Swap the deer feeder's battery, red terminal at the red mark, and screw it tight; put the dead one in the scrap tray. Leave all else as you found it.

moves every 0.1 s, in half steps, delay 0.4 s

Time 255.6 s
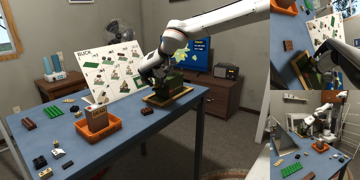C522 R518578446523586545410501544015t521540676i522593678m509561599r487556588l469557580e626504363

R508500501499464502500r499501502l500499502
R506500500499468502500m500501502
R504500501497480501500r500501501
R501500503497492501500
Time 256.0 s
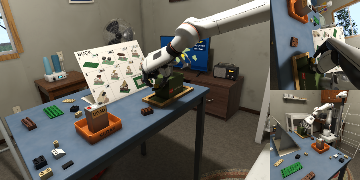C522 R518578446507586550401501513015t521541676i522593678m509560603r486556591l470556583e633504359

hold
hold
hold
hold
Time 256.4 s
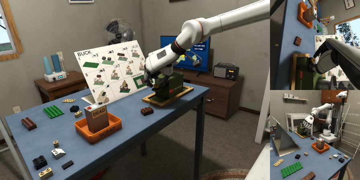C522 R519578446497586550400500493016t521541676i522593678m509561605r486557593l469556584e634504358

R503502499500502500500t500504500i500496500
hold
R500502500500502500500t500504500i500496500
R500502500500504500500t500499500i499500500
R500502500500504500500t501505499i501495499m500500498r500500499l501500499
R500502500500508500500t501511497i501490497m500499495r500500496l501501496
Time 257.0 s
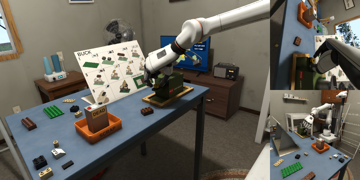C522 R519578446497587550400500494014t521541676i522592678m509561605r486557593l469556584e634504358

R500502500500518500500t501515496i502487496
R498502499500528500500t501513496m500500495r500500496l501501496
R496502499500532500500t502513496i502487496m500500495r500500496l501501497
R496502499500538500500m500500495r500500496l501501497
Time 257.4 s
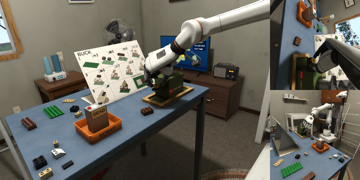C522 R518578446498587550400500496011t521543676i522590678m509561605r486557593l470556584e634504358

R496502500500542500500i502488497m500500496r499501496l500501497
R496502500502544501500t504513497m500500496r499501496l500500497
R497502501503544499500m500500496r500501496l500501497
R497502503501544498500
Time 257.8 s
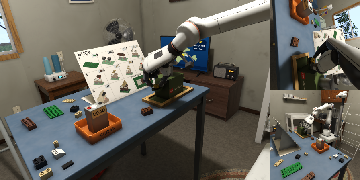C522 R518578446507587549401500515008t520545676i522588677m509561598r486557588l470557579e633504359

R496502505501552498500m500501497r500502498l500501497
R496504505501570498500
R495504507501582498500m499502498r499502498
R495504509501584498500
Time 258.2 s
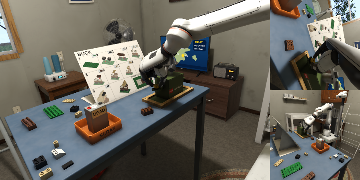C522 R518578446522587544411500545008t520546676i522588678m510561593r486558583l470558575e627504362

R496504509500582496500
R500504511500582496500
R501504509500574496500
R503504508500566496500
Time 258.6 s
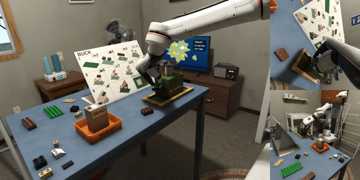C522 R517578447539587528442499582009t521546676i522588678m509563590r486560580l469559572e611506368

R504504506499546497500
R504504501497520497500
hold
R503504497499500497500t503511497i501489497m500501500r500501499
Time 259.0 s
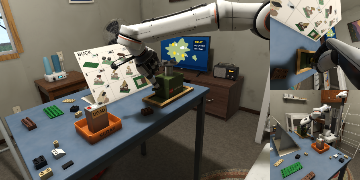C522 R517578447548588505491499600009t521546676i523588678m509563589r486560580l469559572e589515377

Rt503512496i501488496
Rt503511497i501489497
R504504500500498500500t501505499i501494499
R503502499500494500500t500499500i501500500m500499500r500499500
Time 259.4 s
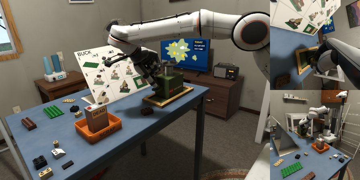C522 R517578448548587491518500598009t521546676i523588678m509563589r486560580l469559572e581521381

R503502497500480500500t500499500i500501500
R505502493500462500500t500498500i500501500
R505500491500444500500t500498500i500502500
R504500489501430503500
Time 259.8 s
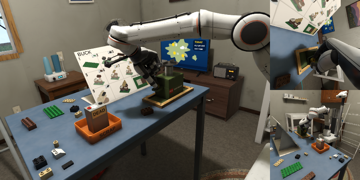C522 R517578448549587492517500598010t521546676i522589678m509564589r486561579l469559572e581521381

R504500489500424504500
R507500488500420504500t500498500m500501505r500499505l501498505
R509500488500418504500i499500500m500499506l500498504
R511500489500418506500i499501500m500499506r500498510l501498508
